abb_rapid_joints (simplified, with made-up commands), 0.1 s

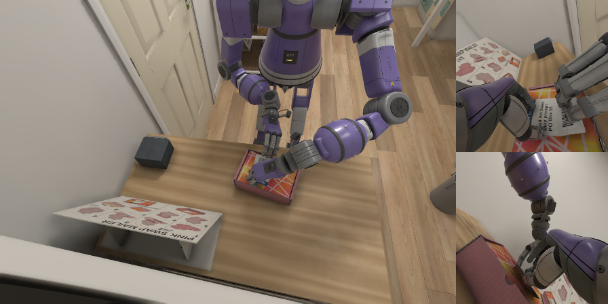R joints 4 17 -46 120 103 44 -119, 387 -22 103, 76 -8 -64, 64 26 72, 21, tips 15 28 124, 21 64 125, 4 64 125, -13 64 121. L joints 72 25 -69 86 76 -55 -21, 474 -40 80, -9 -8 -99, -31 95 -5, 40, tips 17 -17 124, 21 -69 124, 4 -75 125, -13 -68 122. Torso joints 479. Base. Camera 830 -5 828, -50 -20 -84, -23 97 -10
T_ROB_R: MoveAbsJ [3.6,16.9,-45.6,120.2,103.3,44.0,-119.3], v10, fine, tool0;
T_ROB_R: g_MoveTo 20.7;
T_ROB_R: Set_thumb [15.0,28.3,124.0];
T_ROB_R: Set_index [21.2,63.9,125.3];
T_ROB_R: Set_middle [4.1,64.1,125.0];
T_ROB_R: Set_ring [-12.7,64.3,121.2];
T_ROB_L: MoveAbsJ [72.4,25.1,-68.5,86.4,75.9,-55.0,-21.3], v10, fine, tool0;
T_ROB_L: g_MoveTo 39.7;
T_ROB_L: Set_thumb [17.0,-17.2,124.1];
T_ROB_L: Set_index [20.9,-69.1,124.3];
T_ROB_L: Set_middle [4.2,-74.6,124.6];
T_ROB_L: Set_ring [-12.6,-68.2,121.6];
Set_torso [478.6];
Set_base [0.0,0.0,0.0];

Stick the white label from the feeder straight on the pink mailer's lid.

T_ROB_R: MoveAbsJ [2.5,18.8,-45.6,128.5,116.6,48.5,-130.7], v400, fine, tool0;
T_ROB_R: g_MoveTo 20.4;
T_ROB_R: Set_thumb [15.3,29.2,124.0];
T_ROB_R: Set_index [21.2,64.0,125.2];
T_ROB_R: Set_ring [-12.7,64.4,121.1];
T_ROB_L: MoveAbsJ [71.3,24.8,-68.8,85.0,76.3,-53.9,-22.9], v100, fine, tool0;
T_ROB_L: g_MoveTo 24.7;
T_ROB_L: Set_thumb [15.0,-25.2,123.1];
T_ROB_L: Set_index [20.7,-70.0,124.3];
T_ROB_L: Set_middle [4.2,-71.6,124.6];
T_ROB_L: Set_ring [-12.6,-68.2,121.7];
Set_torso [477.7];
Set_base [0.0,0.2,0.0];
